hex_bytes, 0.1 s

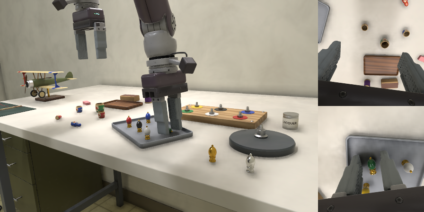R 17 165 536, 7 99 -7, -73 1 -68, 31. L -197 -1 738, 0 100 0, -71 0 71, 94. Camera 188, -1 21 98, 100 4 0

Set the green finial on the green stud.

80D7FF79E800800800A02800800800800800800000
